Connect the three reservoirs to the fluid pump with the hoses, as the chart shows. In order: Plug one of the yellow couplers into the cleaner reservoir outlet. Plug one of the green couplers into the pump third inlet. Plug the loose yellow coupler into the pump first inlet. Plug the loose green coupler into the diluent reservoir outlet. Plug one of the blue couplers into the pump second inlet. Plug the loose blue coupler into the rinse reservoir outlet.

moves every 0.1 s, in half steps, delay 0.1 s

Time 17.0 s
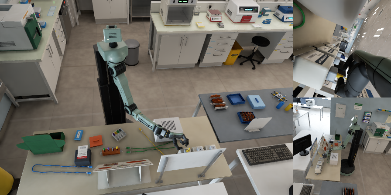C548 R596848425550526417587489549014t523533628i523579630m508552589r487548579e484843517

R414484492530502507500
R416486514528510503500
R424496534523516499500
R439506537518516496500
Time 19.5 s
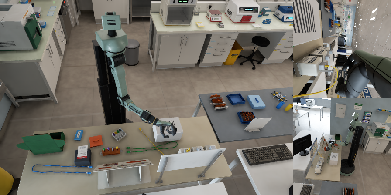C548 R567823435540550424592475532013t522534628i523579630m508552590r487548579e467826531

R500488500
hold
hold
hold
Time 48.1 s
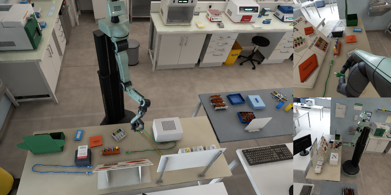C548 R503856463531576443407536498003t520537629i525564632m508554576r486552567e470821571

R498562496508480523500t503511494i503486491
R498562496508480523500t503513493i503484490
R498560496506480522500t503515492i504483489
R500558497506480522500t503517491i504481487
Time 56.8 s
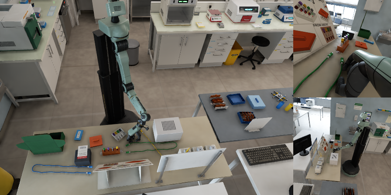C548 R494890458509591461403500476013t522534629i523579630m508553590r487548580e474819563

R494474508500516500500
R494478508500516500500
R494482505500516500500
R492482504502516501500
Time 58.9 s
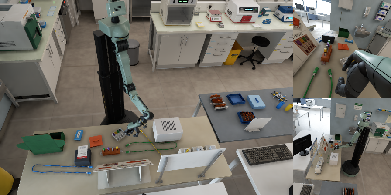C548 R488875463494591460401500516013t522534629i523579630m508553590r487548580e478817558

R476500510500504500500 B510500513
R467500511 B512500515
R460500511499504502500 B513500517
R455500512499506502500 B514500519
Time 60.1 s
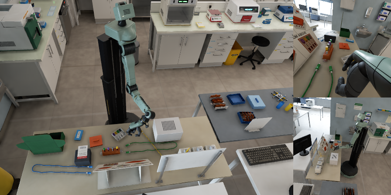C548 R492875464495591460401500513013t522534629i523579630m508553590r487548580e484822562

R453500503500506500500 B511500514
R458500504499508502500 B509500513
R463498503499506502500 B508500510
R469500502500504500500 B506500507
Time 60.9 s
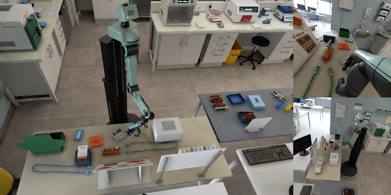C548 R490875463494592460401500515013t522534629i523579630m508553590r487548580e487823563

hold
hold
R500500500
hold
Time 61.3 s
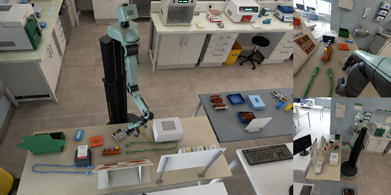C548 R489875463494592460401500516013t522534629i523579630m508553590r487548580e487823562

hold
R498500496500506500500t500499500i500501500
R497502490497514500500
R495504486496522502500
R493504483494526501500t500499500
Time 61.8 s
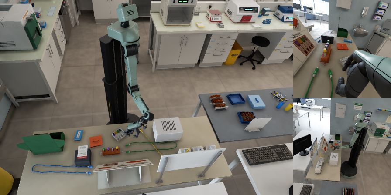C548 R488876462492591460402500521014t522534628i523580630m508553590r487548580e487822560

R493504483494530501500
R493502483496532502500
R493500485496530502500
R493502490497528500500
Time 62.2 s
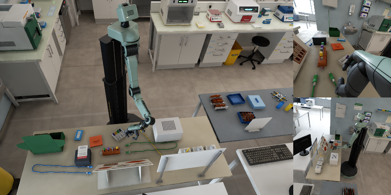C548 R486876458481589459409500542014t522533628i523580630m508553590r487548580e492820550

R495512494499522502500
R496522495499516502500
R498526499500508500500
R500524500
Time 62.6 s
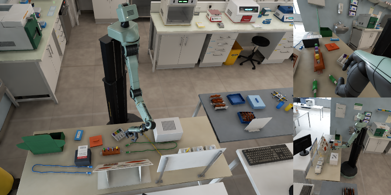C548 R484879456473588461418500557014t522533628i523580630m508553590r487548580e494817542

R500514500
R500504500
hold
hold
hold
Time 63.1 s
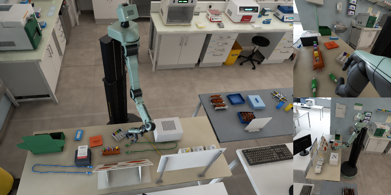C548 R484883456473588462418500558014t522533628i523580630m508553590r487548580e495816541

R491508486
R481516472500502500500
R476524465
R479530468
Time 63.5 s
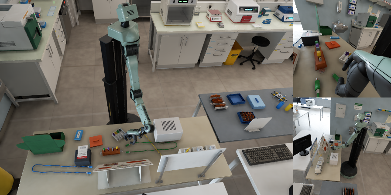C548 R481885452473588462419500559014t522533628i523580630m508553590r487548580e495815538

R487532481
R495532494t500501500i500499500
R499528502t500505500i500496500
R502518501
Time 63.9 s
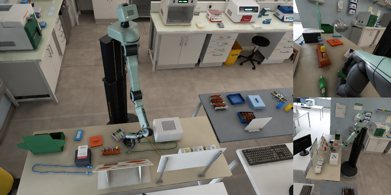C548 R479892448472588462419500559014t522533628i523580630m508553590r487548580e496812531

R502510501i500496500
Ri501496500
Ri501496501
Rt499501501i500496501
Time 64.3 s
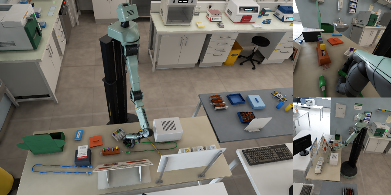C548 R479894448473588462419500559007t523538628i524575630m508553590r487548580e496811530

Rt500498500i499500500
Rt500500499i500499499m500500499r500500499
Rt500503499i501497498m500500496r500500497
Rt500505498i501496498r500500496
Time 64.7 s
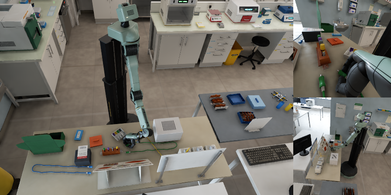C548 R479894449473588462419500559007t523537628i524573630m508553589r487548579e496811530

Rm500500496
Rt500505499i501496499m500500496r500500497
Ri500496499m500500496r500500497
Rm500500496r500500497
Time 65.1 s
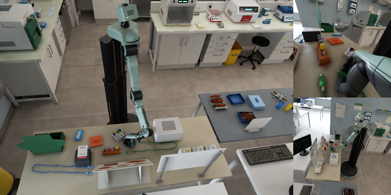C548 R479894448473588462419500559004t523539627i525571629m508553583r487549575e496811530

R497498500t500507498i501494497m500500496r500501497
R497482500t501513495i502488495r500501497
R502460501t502514493i503487493m500501497r500501497
R506446505498496499500t502509496i502491496m500501497r500501497
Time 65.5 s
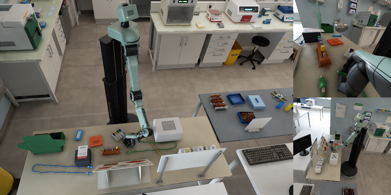C548 R479891448473588462419500559002t522541627i524570630m508553579r487550571e496812531

R510440510495490496500t502512495i502489494
R515442516495484494500t502513495i501487493r500501498
R522446518496480492500t503515493i502485492m500500499r500502498
R528446523495476489500t504517492i504484491
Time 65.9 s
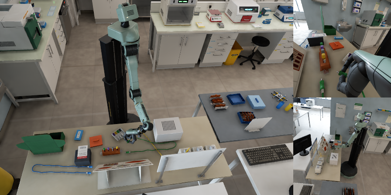C548 R482878451480588457414505551002t521541627i524570630m508554576r487551568e493817541

R533446526495472489500
R538444530494470491500t504518492i503483491
R546442536494466491500
R552440540496464492500
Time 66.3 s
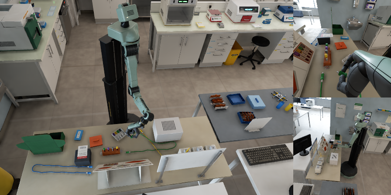C548 R491866456497587452406514531001t521542627i526569630m508554576r487552567e489821555

R558440542497462493500
R563442546499462494500
R566446555499464492500
R569454565498468489500
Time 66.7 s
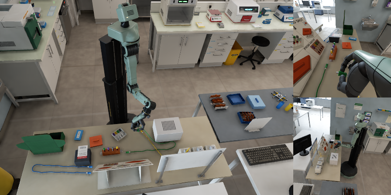C548 R504853466515586452402519504000t521542628i529569631m508554576r487552567e485823567

R569464572498472489500
R567474578499474487500t506517491i499483489
R565488581501480486500
R564504583501484486500
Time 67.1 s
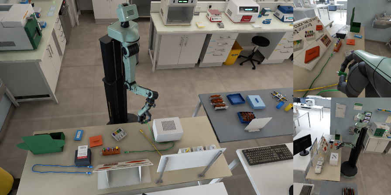C548 R520845483531583455405527484000t521542628i528569630m508554576r487552567e480824576

R559524582503486490500
R554540583504490495500
R549554582504492501500
R545562577506494502500
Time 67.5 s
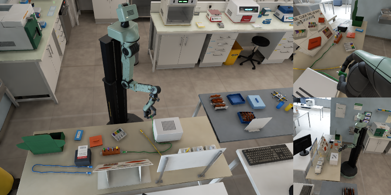C548 R533851501539582458408532477000t521542628i527569630m508554576r487552567e472824582

R541570574506496505500
R538574570508498506500t506518491i501483490
R536576566508498506500
R535574557505498506500
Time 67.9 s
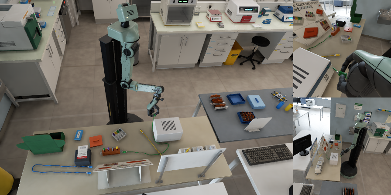C548 R542867516536585461407528476000t522542628i527569630m508554576r487552567e470823581

R530566544505498506500
R524552525
R514534498
R506518485
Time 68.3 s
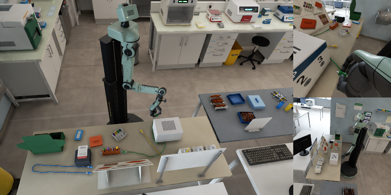C548 R548880524533587463406525476001t522542628i526569631m508554576r487552567e474824578

R501506488503500500500
Rt507517491i502484490
Rt506513494i500488493m500501499
Rt505508497i501492496r500500499
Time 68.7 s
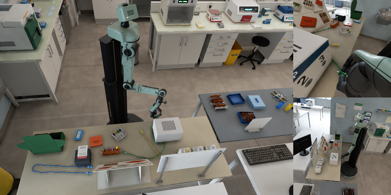C548 R548882522533587464406526477001t524541628i524569630m508554576r487552567e475824578

Rt501508497i501494497
hold
Ri501493496r500500501
hold
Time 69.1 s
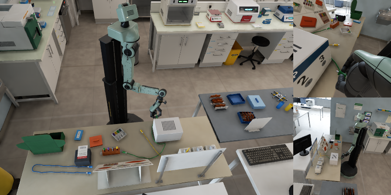C548 R548882522533587464406526477002t525541628i524569631m508555575r487552566e475824578

hold
hold
hold
hold
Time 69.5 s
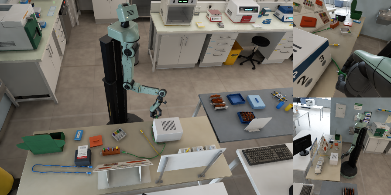C548 R548882522533587464406526477002t525541628i524569630m508555575r487552567e475824578

R502498484506500502500
R501496468510498503500
R501496461512498501500
R501496461512500501500m500499501
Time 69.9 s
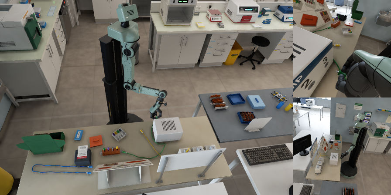C548 R548882518532589469406526477002t525541628i524569630m508555575r487552567e477824577

R501496464510500503500t500508497
R502498470
R502500477502500501500
R503500482
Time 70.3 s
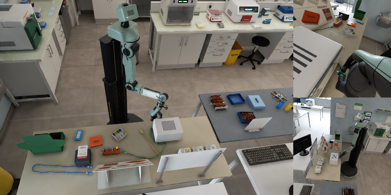C548 R549881510532591475406527479001t525541628i524569630m508554576r487552567e482824575

R502500487
R503500490500502500500
R503498492500504500500
R502498494
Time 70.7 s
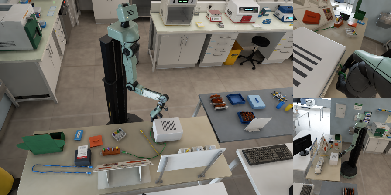C548 R549881508531592475406527480001t524541628i524569630m508554576r487552567e484824574

R502500494500502500500t501508496i502492496
R502502497502502501500t501510495i502490495
R504502495502502501500t501512494i502488493
R503500492500504500500t501514493i502486492
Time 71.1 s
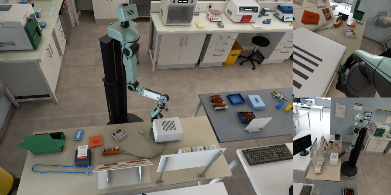C548 R549881507530592475405526482001t524542628i525569630m508554576r487552567e486824573

R504500488501508498500t502516492i503485491
R507500483503510500500t502517491i503483490
R508500479504510501500
R509500477503510500500i503483490
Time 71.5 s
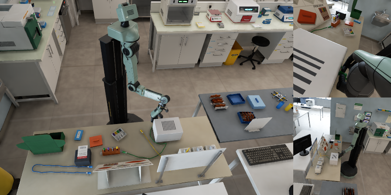C548 R549881506529592474404526488000t522542628i527570631m508554576r487552567e488824572

R511498478500506500500t505517492i500482489
R510498483500502500500t504516492
hold
hold
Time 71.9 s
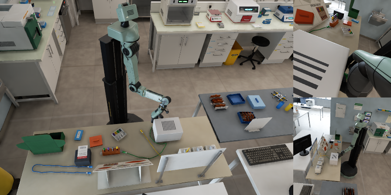C548 R550881504527593474404526492000t520543627i525570631m508554576r487552567e491823570

R501502498496484499500t503511495i501488494
R496502502493472500500t501503499i500497499
R496502502496480499500t499500500i501500500
Rt499500500i501501500
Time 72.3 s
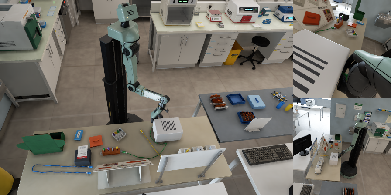C548 R549881504531592475406526480001t520541628i524570631m508554576r487552567e487824572

Rt499500500
Rt500499500i500501500
Rt500496500i500504500
R500502500t500492502i498509500m500499505r500498504
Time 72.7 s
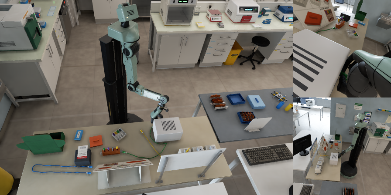C548 R549881504531592475406526479003t520540628i525571631m508554576r487552567e486824573

Rt501491502i498510500m500498508r500497508
Rt502495500i498509499m500499510r500497508
Rt502500499i499502500m500500508r500498507
R496490502t501501499m500501505r500499505
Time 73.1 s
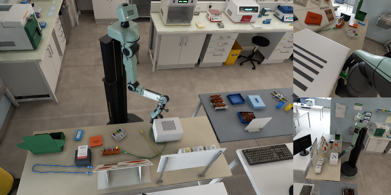C548 R549881504531592475406526479016t521532629i523582630m508552585r487549575e486824573

R490470507m499500503
R477454511501492498500i500499500r500500502
R464448509505480496500i500499500m500500501
R456452503510470497500
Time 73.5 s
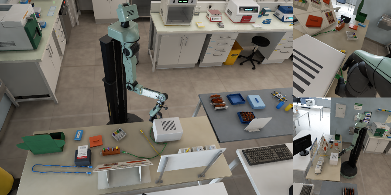C548 R546873506533592477407527475015t522533629i523581631m508552589r487548579e483824575

R454464496511462495500
R455476490511458495500
R458482490511458498500
R463486490510458500500
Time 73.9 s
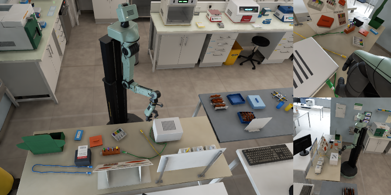C548 R536866506540591497419534451014t522533629i523580631m508552589r487548580e474824581

R467488488509458501500
R471492486508458503500
R475492484506458502500
R477494484503456502500
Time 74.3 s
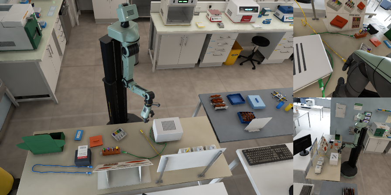C548 R529864504538591516439538430014t522533629i523580631m508552589r487548580e473823585

R479496485499456504500
R483498486498458506500
R485498484498458506500
R487498483498456503500
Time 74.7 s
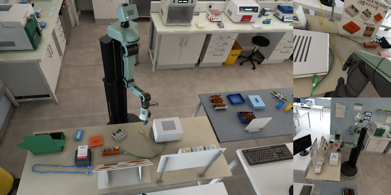C548 R524863501527592528464537414014t522533629i523580631m508552589r487548580e475823585

R488500482496456502500
R488502482493456503500
R490502483493458503500
R492502484493458503500
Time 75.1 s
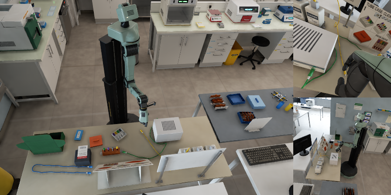C548 R521863497515594532495533406014t522533629i523580631m508552589r487548580e476824584

R493502483493458500500
R493504483491458499500
R492504484492456497500
R493504485492456497500
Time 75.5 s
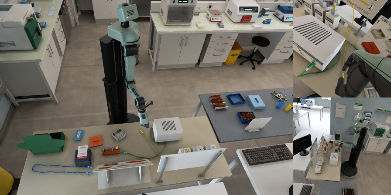C548 R519864493504595530526528408014t522533629i523580631m508552589r487548580e478824582

R494506484494458495500
R493508485495458494500
R493508485495458494500
R494508484496458492500
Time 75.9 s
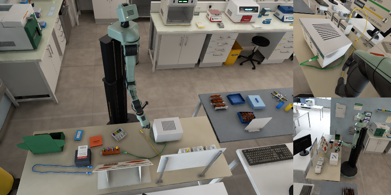C548 R517865490498597526557522421014t522533629i523580631m508552589r487548580e479824579

R494510484497458490500
R493512485499458492500
R495512486500458490500
R496512485503458490500
